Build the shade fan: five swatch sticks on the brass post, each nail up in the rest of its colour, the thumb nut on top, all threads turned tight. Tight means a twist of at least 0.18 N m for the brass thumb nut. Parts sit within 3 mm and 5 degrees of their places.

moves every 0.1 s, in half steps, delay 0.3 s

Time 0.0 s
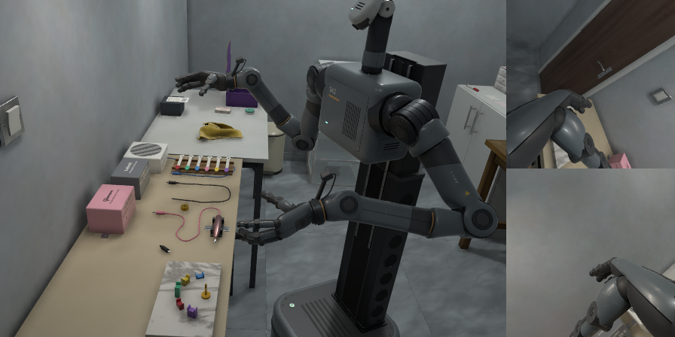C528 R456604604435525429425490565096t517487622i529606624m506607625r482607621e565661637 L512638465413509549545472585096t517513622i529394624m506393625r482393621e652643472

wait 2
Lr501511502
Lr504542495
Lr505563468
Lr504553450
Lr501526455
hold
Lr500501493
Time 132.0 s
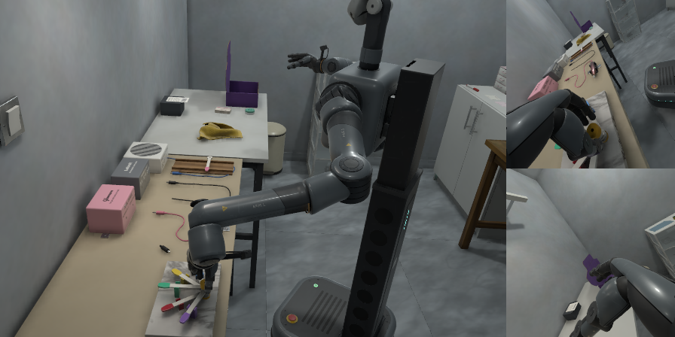C528 R552604714404525513511490599096t517487622i529606623m506607625r482607621e641661643 L483683452500600500526500403035t517479624i526428624m506428624r487460567e564609458

Lt500496500m500505500
Lt500501500i500504501m500501500
Li500504500m500499499
Li500505500
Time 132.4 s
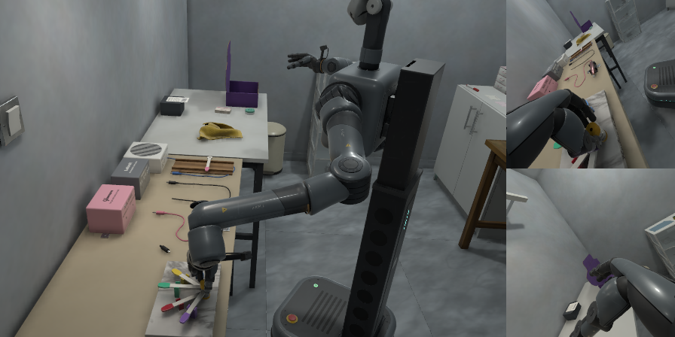C528 R552604714404525513511490599096t517487622i529606623m506607625r482607621e641661643 L483684452500600500526500403024t517473624i525432624m506433625r487460567e564609458

Lt500494498i500501499m500503499
Lt501489498i500503499m500506499r500500498
Lt501487497i500504498m500507499r500500497
Lt501490498m500505499
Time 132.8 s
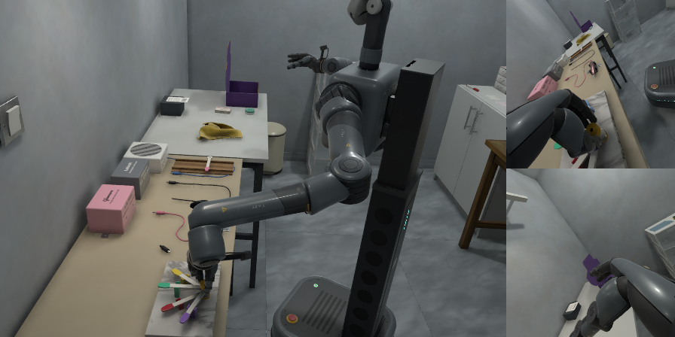C528 R552604714404525513511490599096t517487622i529606623m506607625r482607621e641661643 L483684452500600500526500403024t517475624i525435625m506433624r487460567e564609458

Lt501491498r500500497
Lr500500497
hold
Lr500500497
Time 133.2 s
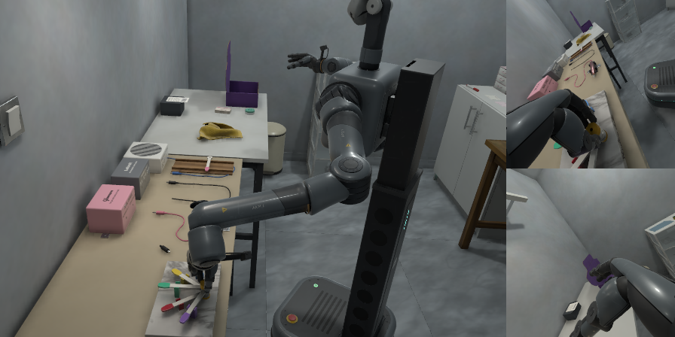C528 R552604714404525513511490599096t517487622i529606623m506607625r482607621e641661643 L483684452500600500526500403021t517472624i525435624m506435625r487460564e564609458

hold
L498500502
Lr500499497
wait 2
L498500502t501485496i499507498m500507497r500499500
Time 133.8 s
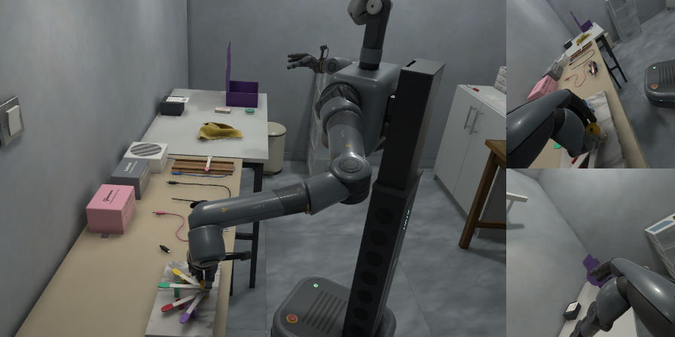C528 R552604714404525513511490599096t517487622i529606623m506607625r482607621e641661643 L483684452500600500526500404021t517472624i525435624m506435625r487460560e564609458

L498500502500502500500t502477493i499511497m500511495
L498500502500504500500t502474491i499512497m500512495r500499500
L498498502500510500500t503471489i499513496m500513494r500499499
L498498502500526500500t503468487i499514495m500514494
L498500502500548500500t503467486i499515494m500515493e452496503
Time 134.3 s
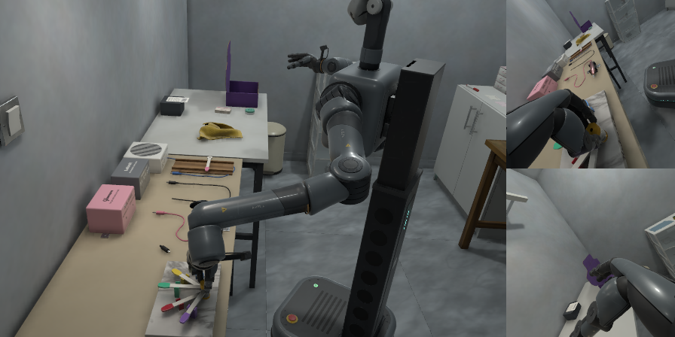C528 R552604713404525513511490599096t517487622i529606623m506607625r482607621e641661643 L483684452500600500525500403019t517472624i525436624m506436624r487458558e564609458

R500500502 L498500502500574498500
L498500502500596498500t500467487i499515495
L496500502500604500500t498468487
L500498502500602498500e437490517
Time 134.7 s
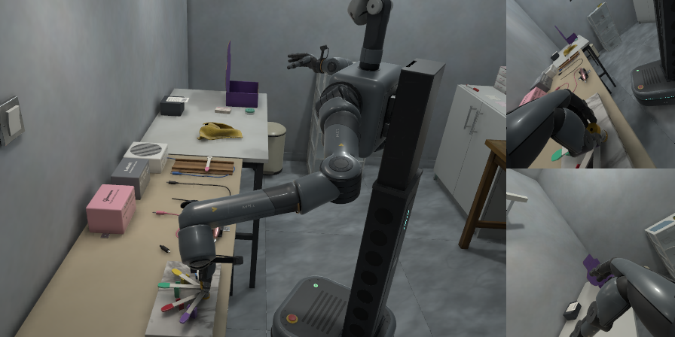C528 R552604713404525513511490599096t517487622i529606623m506607625r482607621e641661643 L483684452500600500500500400018t520471623i525437624m506437624r486457557e559609458

L502498502500582498500
L502498500500558500500t495468486i499517494m500512494
R500500500 L504498500500532500500
hold
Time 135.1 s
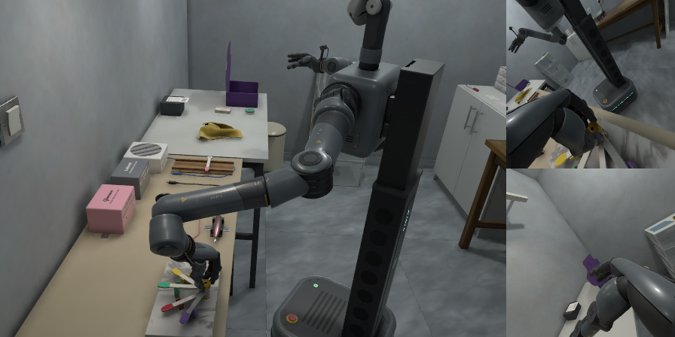C528 R552604714404525513511490599096t517487622i529606623m506607625r482607621e641661643 L482684452500600500434500425017t522471623i525435624m506439623r486457557e543609462

Lt493468487
hold
Lt494476491i499514496m500509496
Lt498491498i500505499m500503499
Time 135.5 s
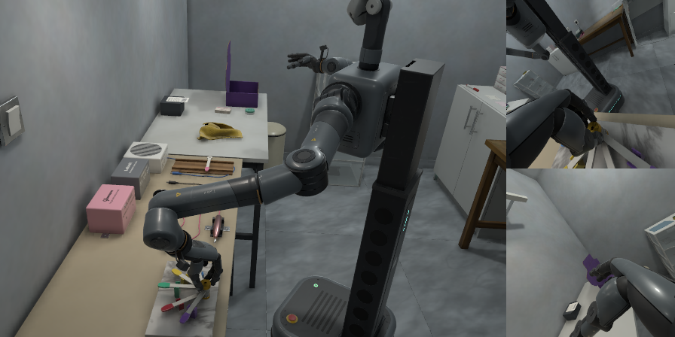C528 R552604714404525513511490599096t517487622i529606623m506607625r482607621e641661643 L482684452500600500422500438017t522470623i525434625m506439623r486457557e540608463

Lt501500500i500499500m500499500
Lt500501500i500499500m500498500
L504498498t499501500i500498500m500497500
Lt499501500i500498500m500497500
Lt498505499i501494500m500494500r500501502
Lt496511499i501490500m500487500r500501505
Lt495513500i501488500m500485501r500503507
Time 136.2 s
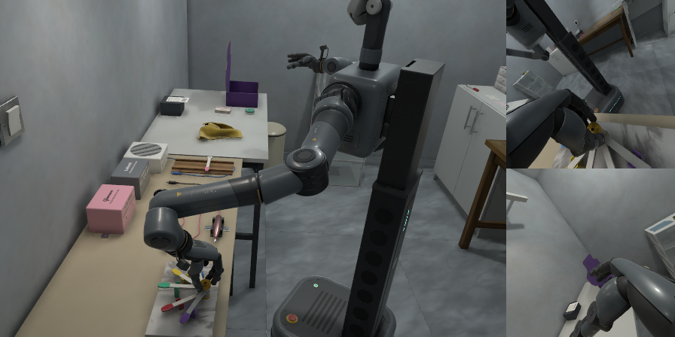C528 R552604714404525513511490599096t517487622i529606623m506607625r482607621e641661643 L483684452500600500421500438022t524473624i525433625m506437624r486457557e540608462

Lt496509500i501493500m500489501r500502507
R502500500 L498500502m500495500r500501505
Lt498501500m500499500
hold
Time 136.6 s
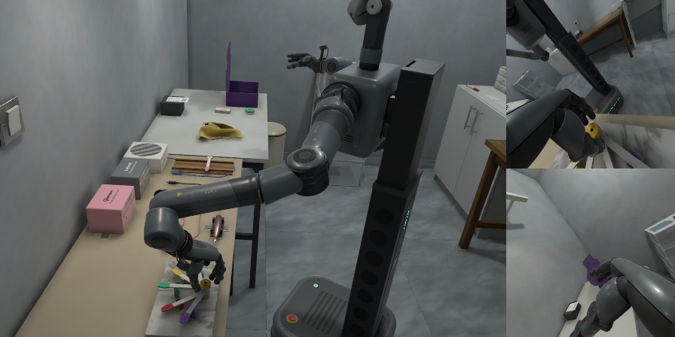C528 R552604713404525513511490599096t517487622i529606623m506607625r482607621e641661643 L483684452500600500421500438042t520482623i526423625m506425624r487459561e540608462

Lr500500501
hold
L502498500
L502496500
L500488500e500486498
L500476500e502472496
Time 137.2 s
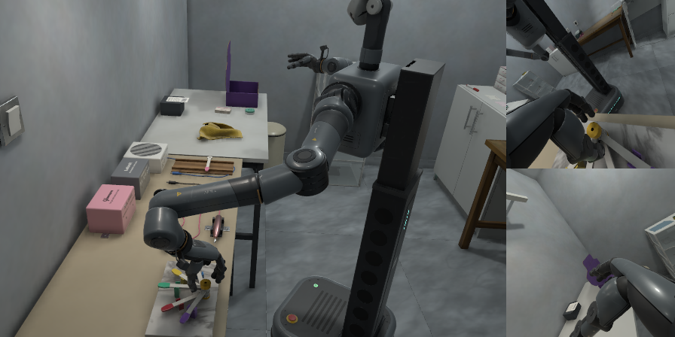C528 R552604713404525513511490599096t517487622i529606623m506607625r482607621e641661643 L483684452500600500421500438050t517487624i527420625m506420625r487460566e540608462

R498500500 L502460498500498502500e509456491
L504446502499496506500e525450485
L509430509493490513500e554458478
L518420516490484517500e578480476
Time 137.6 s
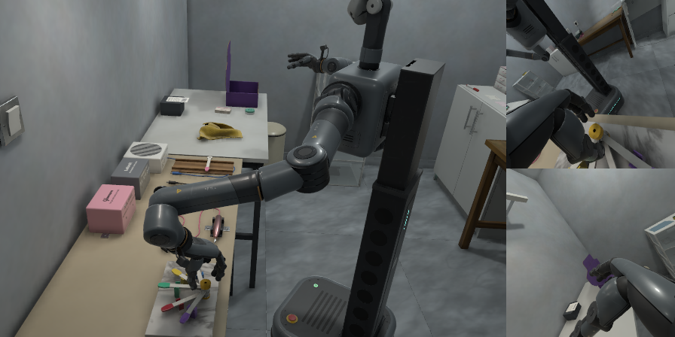C528 R552604713404525513511490599096t517487622i529606623m506607625r482607621e642661642 L483681452500600499421500438050t517487624i527420625m506420625r487460567e540605462

L527420523484478524500e606498478
L535428530481476528500e617522487
L538446534481476528500e608538498
L534466535482478524500e587542507
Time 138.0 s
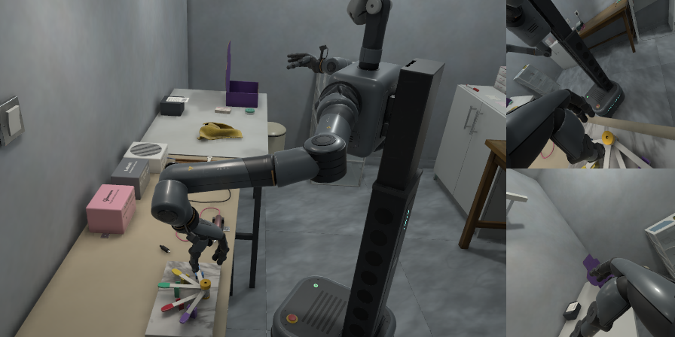C528 R551604713404525513511490599096t517487622i529606623m506607625r482607621e641661643 L484669453493600496425492435050t517487624i527420625m506420625r487460567e551597458

L527484527486484516500e557536510
L518494518491490509500e535530510
R500500500 L507500511496494504500e515526508
L503502506e505522506
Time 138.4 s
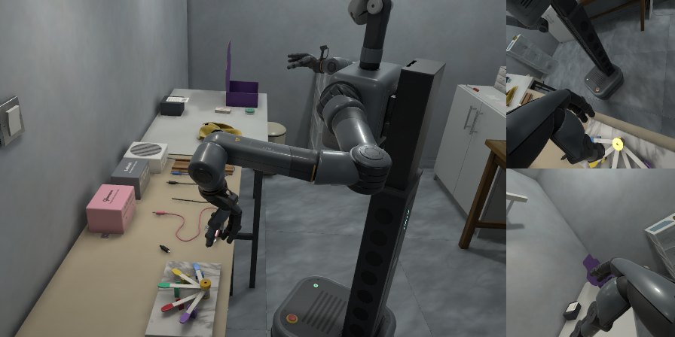C528 R552604713404525513511490599096t517487622i529606623m506607625r482607621e641661643 L491655459475595480441469426050t517487624i527420625m506420625r487460567e574603457

L500500502500500500500
hold
hold
L502502500
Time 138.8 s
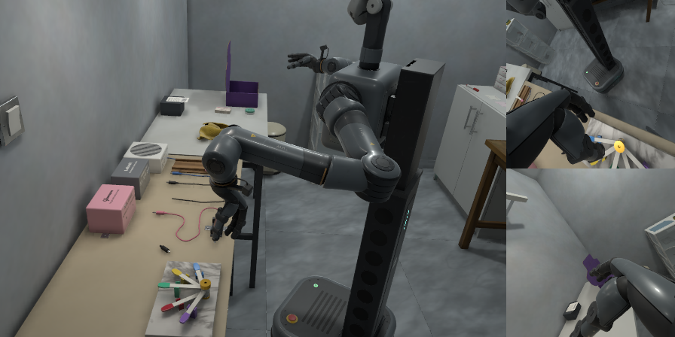C528 R552604714404525513511490599096t517487622i529606623m506607625r482607621e641661643 L494654462471592472449460424050t517487624i527420625m506420625r487460567e579609458

hold
L500500500
hold
hold
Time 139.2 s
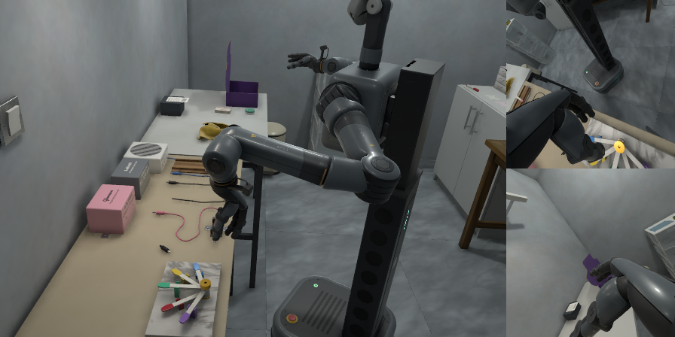C528 R552604714404525513511490599096t517487622i529606623m506607625r482607621e641661643 L494654462471591472449460424050t517487624i527420625m506420625r487460567e579609458

hold
hold
hold
hold
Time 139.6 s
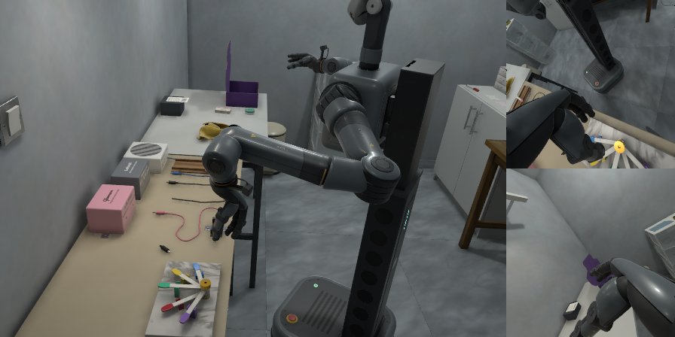C528 R552604714404525513511490599096t517487622i529606623m506607625r482607621e641661643 L494654463471592472448460424050t517487624i527420625m506420625r487460567e579609458

hold
hold
hold
hold
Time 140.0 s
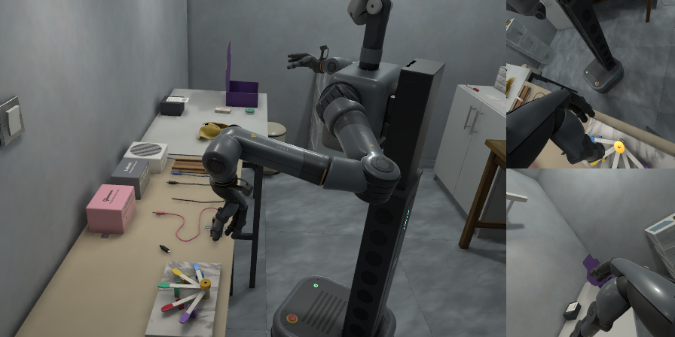C528 R552604714404525513511490599096t517487622i529606623m506607625r482607621e641661643 L494654463471592472448460424050t517487624i527420625m506420625r487460567e579609458

done
